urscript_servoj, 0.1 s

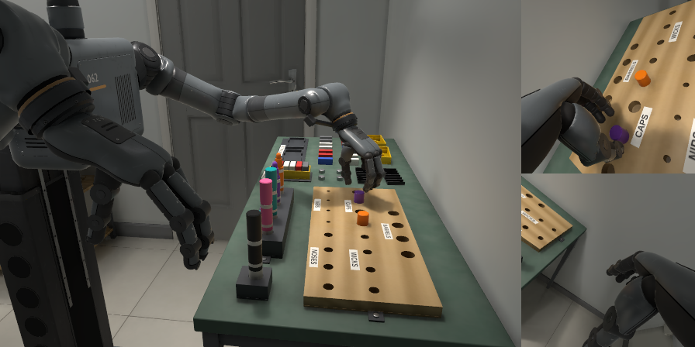R joints -15 56 43 135 69 -95 16, 407 -450 213, 0 0 -100, 100 0 0, 96, tips 17 -13 122, 29 106 123, 6 107 125, -18 107 121. L joints 43 43 -37 93 57 -65 5, 665 142 52, 0 -1 -100, -80 60 0, 40, tips 17 -18 123, 26 -75 125, 6 -74 124, -13 -40 67. Torso joints 653. Base. Camera 589 -787 412, -17 92 -34, 99 17 -3
servoj([-0.2558, 0.9720, 0.7495, 2.3606, 1.2047, -1.6558, 0.2740]) # right
rq_move(0) # right
set_thumb([0.017, -0.013, 0.122]) # right
set_index([0.029, 0.106, 0.123]) # right
set_middle([0.006, 0.107, 0.125]) # right
set_ring([-0.018, 0.107, 0.121]) # right
servoj([0.7436, 0.7494, -0.6433, 1.6262, 0.9954, -1.1268, 0.0907]) # left
rq_move(149) # left
set_thumb([0.017, -0.018, 0.123]) # left
set_index([0.026, -0.075, 0.125]) # left
set_middle([0.006, -0.074, 0.124]) # left
set_ring([-0.013, -0.040, 0.067]) # left
set_torso([0.653])
set_base([0.000, 0.000, 0.0000])

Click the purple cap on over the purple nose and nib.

servoj([0.7359, 0.7436, -0.6490, 1.6147, 0.9843, -1.1083, 0.0842]) # left
set_middle([0.006, -0.075, 0.124]) # left
set_ring([-0.013, -0.041, 0.066]) # left
set_base([0.000, 0.000, 0.0004])
